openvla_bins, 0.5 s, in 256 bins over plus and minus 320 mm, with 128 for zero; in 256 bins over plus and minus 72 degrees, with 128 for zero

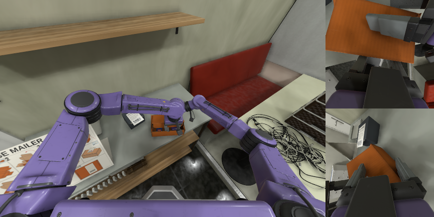R 43 40 751, -85 38 38, 36 -11 93, 89. L 56 111 663, -1 55 84, 100 -5 4, 66. Base. Camera 683, 0 -65 -76

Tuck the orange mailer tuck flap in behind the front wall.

129 131 129 136 127 123 240 128 134 128 137 127 129 179 128 128 128
